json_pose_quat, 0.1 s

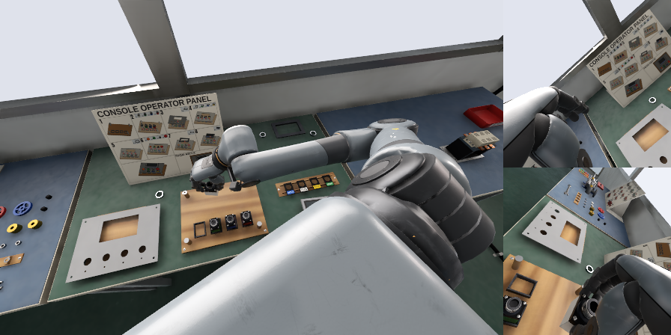R 398 -68 159, 0 -1 -100, 58 81 -1, 35, tips 17 20 123, 26 71 125, 6 71 124, -14 43 56. L 420 390 429, -1 0 -100, -91 42 1, 96, tips 17 13 122, 29 -106 123, 6 -107 125, -18 -107 121. Base. Head -33 57. Camera 109 -38 677, 45 -29 -84, -54 -84 0
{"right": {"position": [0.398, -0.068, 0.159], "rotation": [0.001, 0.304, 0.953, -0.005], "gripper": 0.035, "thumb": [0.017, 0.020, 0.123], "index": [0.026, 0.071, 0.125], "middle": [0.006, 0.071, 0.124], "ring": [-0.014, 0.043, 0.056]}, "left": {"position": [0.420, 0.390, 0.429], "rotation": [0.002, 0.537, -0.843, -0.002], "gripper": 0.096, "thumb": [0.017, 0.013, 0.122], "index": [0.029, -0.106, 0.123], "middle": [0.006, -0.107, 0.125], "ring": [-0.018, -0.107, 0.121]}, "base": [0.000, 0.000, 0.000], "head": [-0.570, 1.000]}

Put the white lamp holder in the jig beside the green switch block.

{"right": {"position": [0.382, -0.035, 0.153], "rotation": [0.001, 0.422, 0.907, -0.005], "gripper": 0.020, "thumb": [0.019, 0.040, 0.119], "index": [0.025, 0.061, 0.123], "middle": [0.006, 0.062, 0.121], "ring": [-0.013, 0.043, 0.056]}, "head": [-0.569, 1.000]}
